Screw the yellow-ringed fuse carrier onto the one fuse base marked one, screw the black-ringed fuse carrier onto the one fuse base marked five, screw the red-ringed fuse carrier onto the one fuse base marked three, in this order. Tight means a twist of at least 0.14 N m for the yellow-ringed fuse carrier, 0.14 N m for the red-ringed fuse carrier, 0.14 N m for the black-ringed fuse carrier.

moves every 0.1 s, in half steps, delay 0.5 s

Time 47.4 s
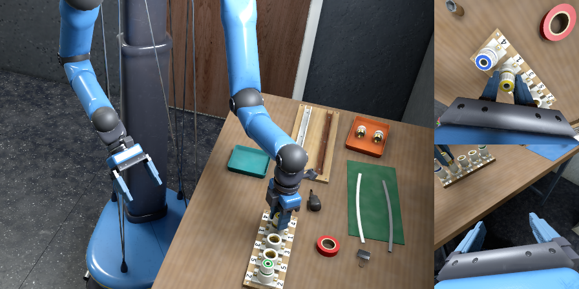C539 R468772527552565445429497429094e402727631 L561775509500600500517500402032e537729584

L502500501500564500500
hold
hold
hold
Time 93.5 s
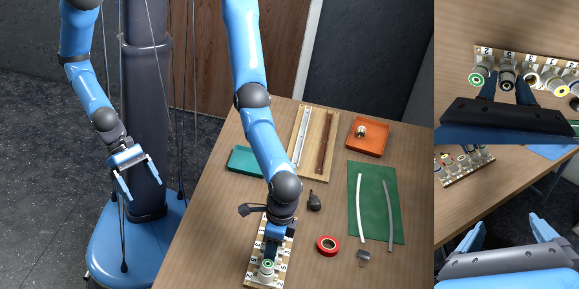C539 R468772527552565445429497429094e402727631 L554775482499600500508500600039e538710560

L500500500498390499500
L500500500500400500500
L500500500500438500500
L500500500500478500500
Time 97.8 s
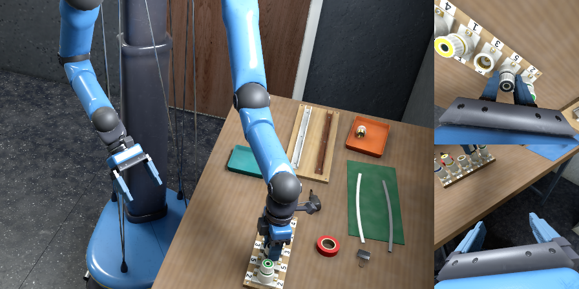C539 R468772527552565445429497429094e402727631 L554776482500600500496500400032e538710560

L500500500500540500500
hold
L500498500500502500500
hold
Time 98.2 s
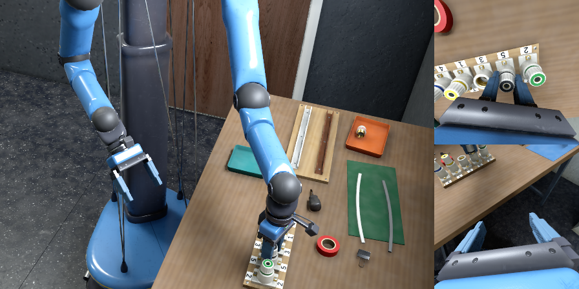C539 R468772527552565445429497429094e402727631 L554776482500600500423500436032e538710560

hold
hold
hold
hold
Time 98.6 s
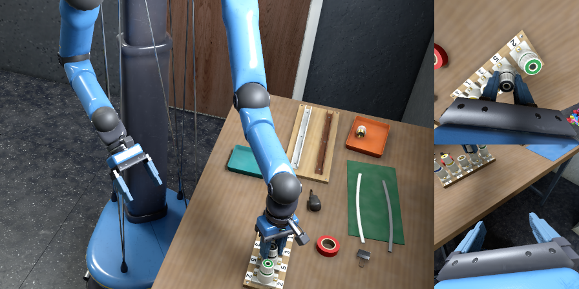C539 R468772527552565445429497429094e402727631 L554776482500600500409500460032e538710560

hold
L500498500500500500510
L500498500500500500507
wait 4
L499500502500474500500
L499500502500430500500
L500500500500402500500
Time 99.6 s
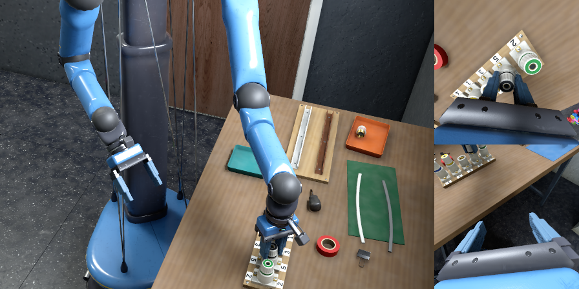C539 R468772527552565445429497429094e402727631 L554776482500600500408500460040e538710560

L500498500500392500500
L500498500500390500500
L500500500500390500500
L500500500500390500500
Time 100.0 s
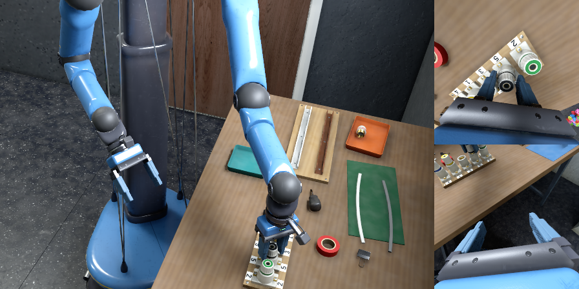C539 R468772527552565445429497429094e402727631 L554776482500600500416500446042e538710560

L500498500500392500500
L500500500500392500500
L500500500500390500500
L500498500500390500500
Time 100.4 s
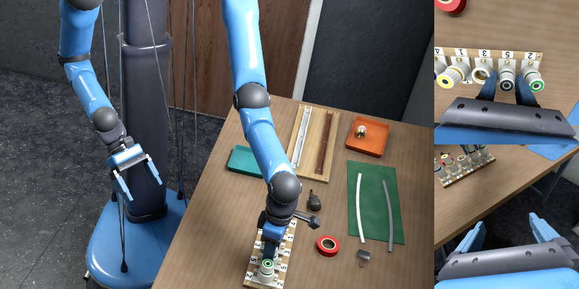C539 R468772527552565445429497429094e402727631 L554776482500600500481500402039e538710560

L500498500500390500500
L500500500500390500500
L500500500500392500500
L500500500500392500500
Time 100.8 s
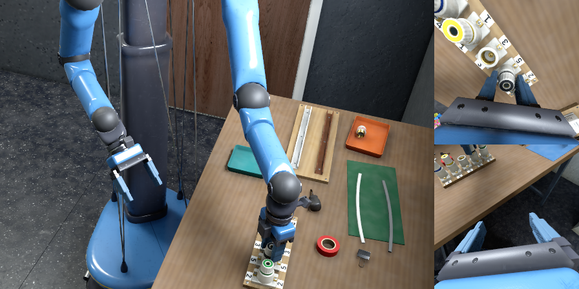C539 R468772527552565445429497429094e402727631 L554776482500600500560500420039e537710560

L499500502500390500500
L499498502500390500500
L502500501499390502500
L500500500499390502500
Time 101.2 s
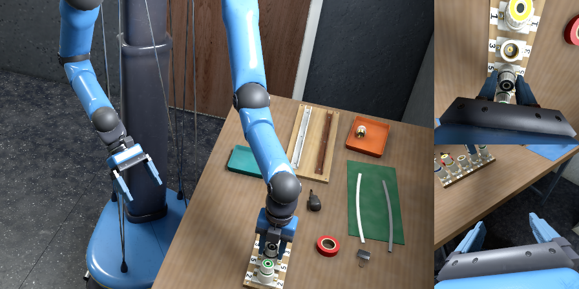C539 R468772527552565445429497429094e402727631 L554776482500600500600500491039e537710560

L500500500500390500500
L500498500500392500500
L500498500500392500500
L500500500500390500500
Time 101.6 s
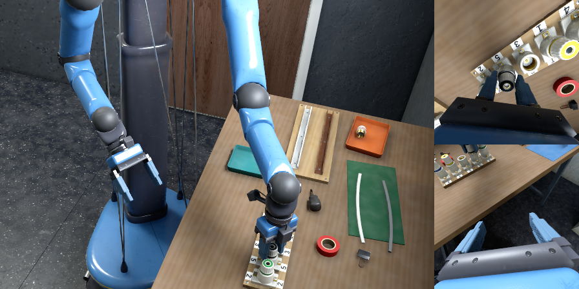C539 R468772527552565445429497429094e402727631 L554776482500600500574500567039e538710560

L500500500500390500500
L500500500500390500500
L500500500500390500500
L500500500500392500500
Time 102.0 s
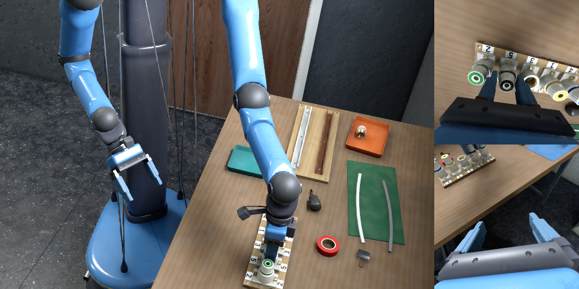C539 R468772527552565445429497429094e402727631 L554776482500600500500500600039e538710560

L499500502500392500500
L499498502500416500500
L500498500500460500500
hold
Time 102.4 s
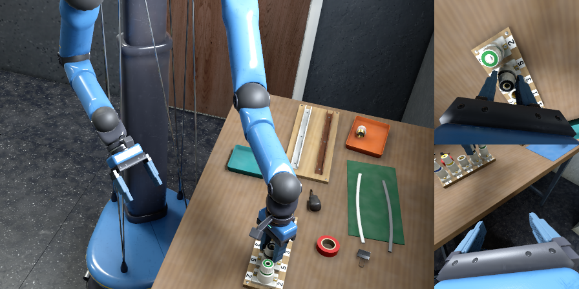C539 R468772527552565445429497429094e402727631 L554776482500600500426500567039e538710560

L500500500
L501500503500500500500
hold
L500500500
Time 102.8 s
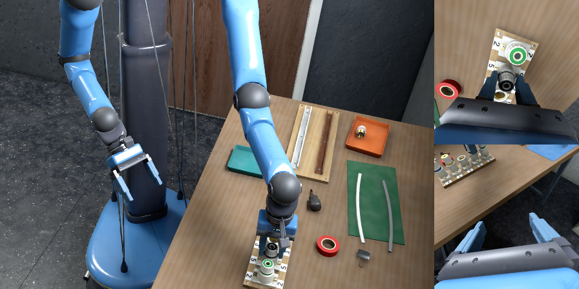C539 R468772527552565445429497429094e402727631 L554776482500600500400500505039e538710560

L501500498500500500460
hold
L500498500
hold
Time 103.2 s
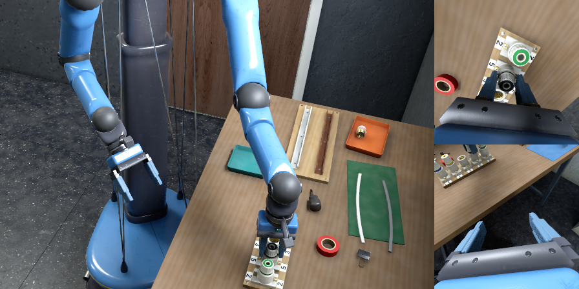C539 R468772527552565445429497429094e402727631 L554776482500600500400500504039e538710560

hold
hold
L500500500500526500500
L500500500500570500500
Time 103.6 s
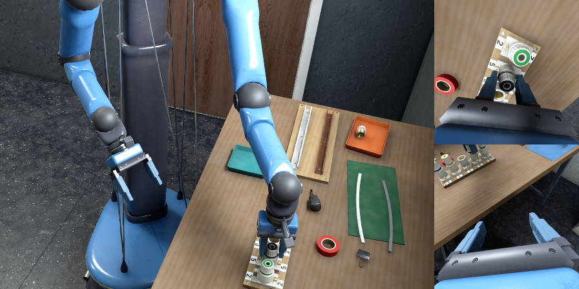C539 R468772527552565445429497429094e402727631 L554776482500600500400500504034e538710560

L500500500500600500500
L500500500500608500500
L500500500500610500500
L502498501500610500500
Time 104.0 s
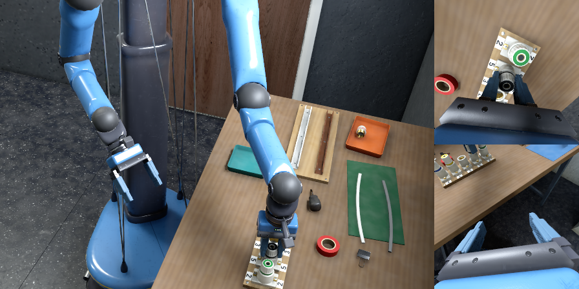C539 R468772527552565445429497429094e402727631 L554776482500600500401500512032e538710560

L502498501500610500500
L500498500500610500500
L500498500499610502500
L500498500499610502500
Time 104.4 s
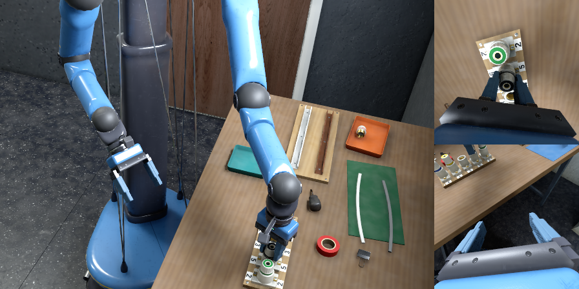C539 R468772527552565445429497429094e402727631 L554776482500600501438499579032e538710560

L500498500500610500500
L500498500498610499500
L500498500498610499500
L500498500500610500500
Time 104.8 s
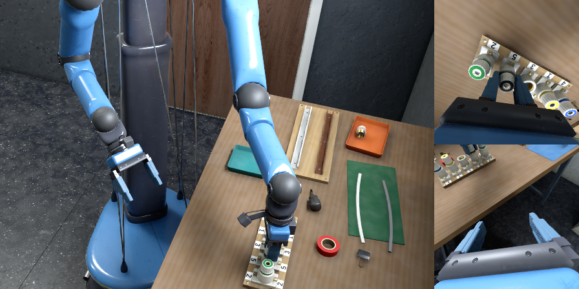C539 R468772527552565445429497429094e402727631 L554776482500600500517500598032e538710560

L500498500500610500500
L500498500500610500500
L500498500500610500500
L500498500500610500500
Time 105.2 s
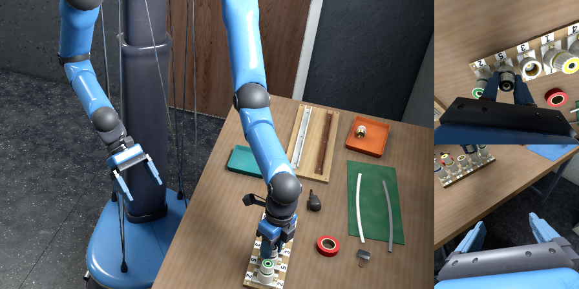C539 R468772527552565445429497429094e402727631 L554776482500600500585500553032e537710560

L500498500500610500500
L500496500500610500500
L500496500500610500500
L500496500500610500500
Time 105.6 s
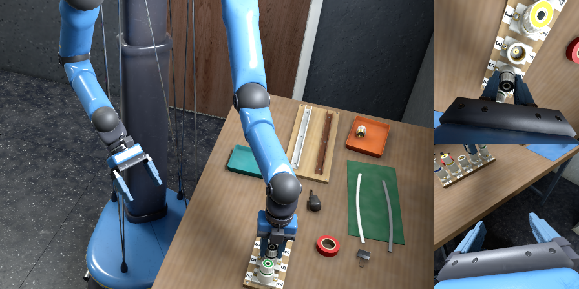C539 R468772527552565445429497429094e402727631 L554776482500600500596500473032e538710560

L500496500500610500500
L500496500500610500500
L500496500500612500500
L500498500500612500500
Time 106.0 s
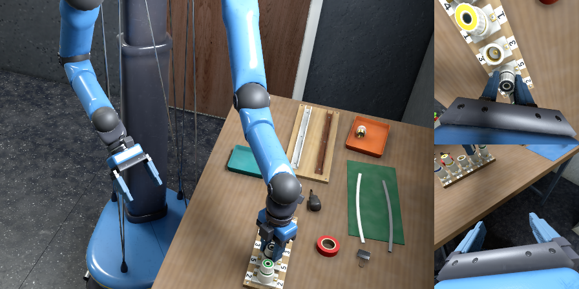C539 R468772527552565445429497429094e402727631 L554777482500600500535500406032e537710560

L499498502500592500500
L499498502500560500500
L499500502500532500500
hold
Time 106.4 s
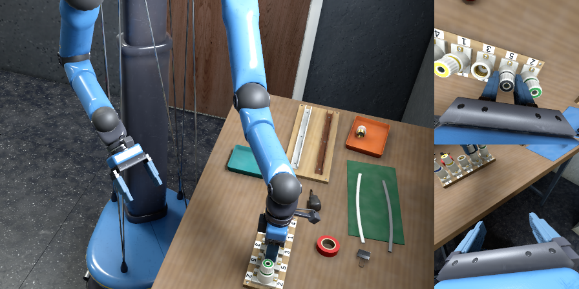C539 R468772527552565445429497429094e402727631 L554776482500600500464500407033e538710560

hold
hold
hold
hold
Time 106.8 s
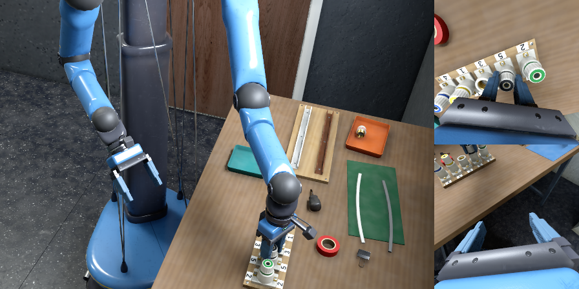C539 R468772527552565445429497429094e402727631 L554776482500600500424500435033e538710560

hold
L499502502
hold
hold
L499502502502512501500
L499502502502522501500
L500502500500518500500
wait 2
L500502500500502500510
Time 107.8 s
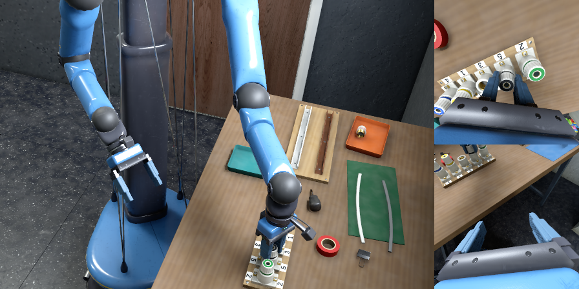C539 R468772527552565445429497429094e402727631 L554776482500600500421500438032e538710560

L500502500500502500508
hold
L500500500500500500500
L503492502500498500500
L515462507502490501500
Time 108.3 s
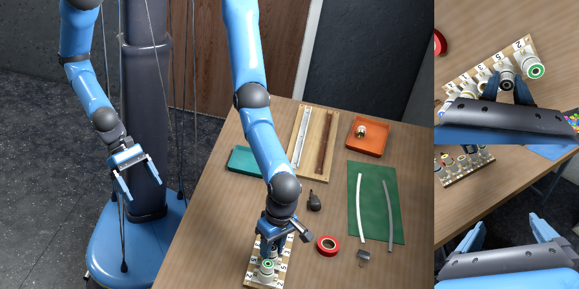C539 R468772527552565445429497429094e402727631 L554776482500600500417500444032e538710560

L532436513501476503500
L562448525501452506500
L596474543506432506500
L603496547506426509500
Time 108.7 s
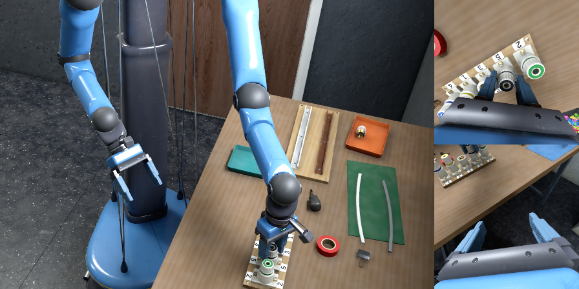C539 R468772527552565445429497429094e402727631 L554776482500600500417500444040e538710560

L599500546506428509500
L592498549509424508500
L588496552509420508500
L588494556509420508500
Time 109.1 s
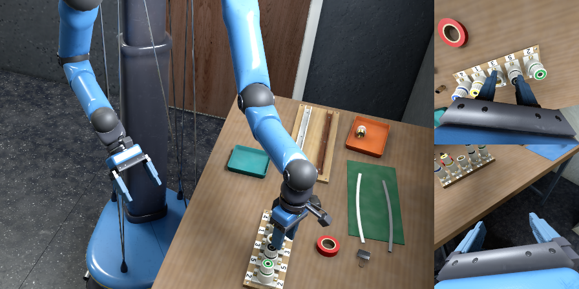C539 R468772527553565445429497429094e402727631 L566767488496600501440499420040e544711563

L585496559509424508500
L584496566509426508500
L582498569510426511500
L578498571511424512500
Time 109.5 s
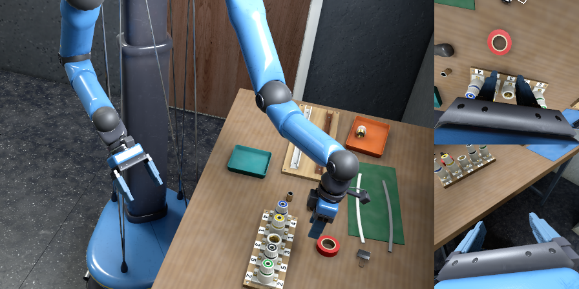C539 R468772527552565445429497429094e402727631 L587766499488599502495501400040e556711568

L573498571512422510500
L571498574512422510500
L568500579511426512500
L564500581513426513500
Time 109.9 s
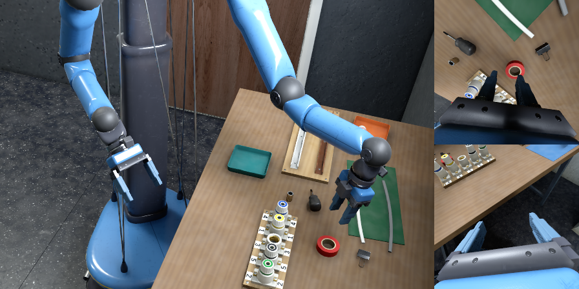C539 R468772527552565445429497429094e402727631 L606766513480598499550510414040e566711575

L561498582513424513500
L559498585514422516500
L555498588514420519500
L550498589514422519500
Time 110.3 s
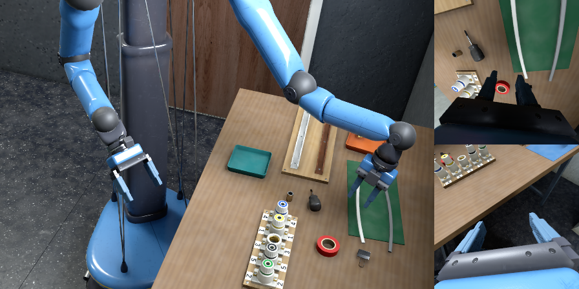C539 R468772527552565445429497429094e402727631 L621765529473596494588522457040e576711584

L547498594514424519500
L543500596514428519500
L538500596514430519500
L534498595515426521500
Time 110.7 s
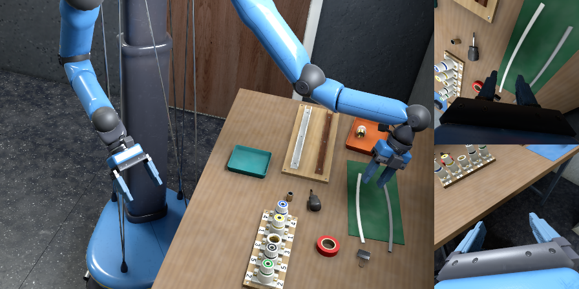C539 R468772527552565445429497429094e402727631 L634765548467593485592535516040e583711595

L530498598514422526500
L527498598514422526500
L524498601513426525500
L518500602512426526500
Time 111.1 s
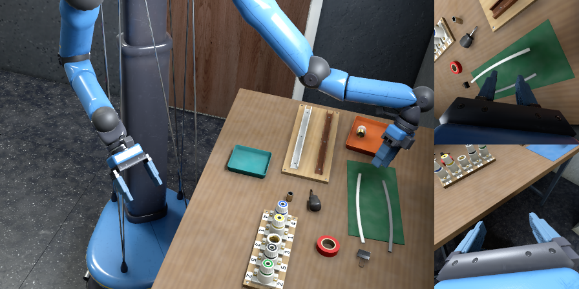C539 R468772527552565445429497429094e402727631 L644765569465590475563542565040e588711607

L512502603511428531500
L510504604511430531500
L508504602509432530500
L501504603508430531500
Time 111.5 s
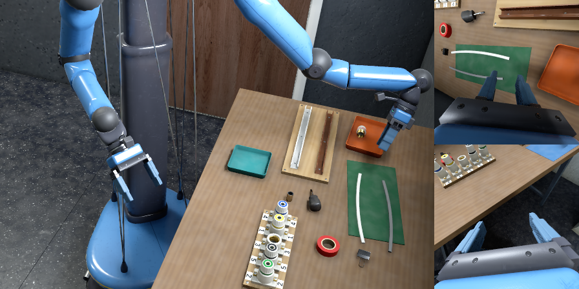C539 R468772527552565445429497429094e402727631 L650765591466587464507541591040e590712620

L496504602509428534500
L492506602508428536500
L491510596505432534500
L492528571504452524500
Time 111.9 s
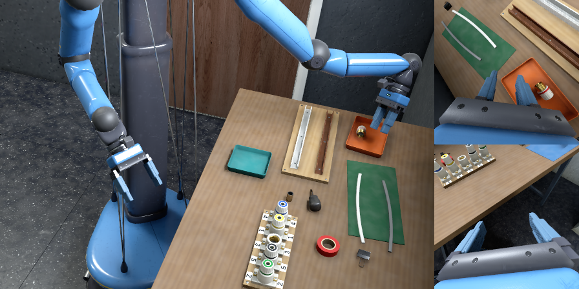C539 R468772527552565445429497429094e402727631 L652766614469582452450529582040e591711634

L497542538503474514500
L499532513501490506500
L500512504502498501500
hold
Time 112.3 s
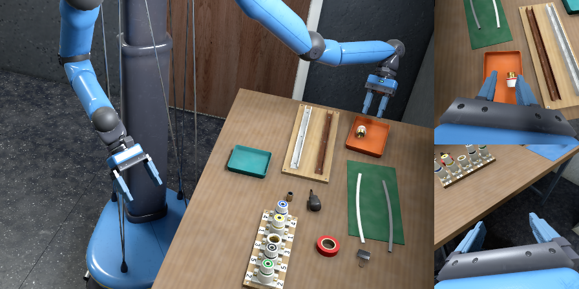C539 R468772527552565445429497429094e402727631 L650767636477577441410506543040e588711647

hold
hold
L491510466
L482524436
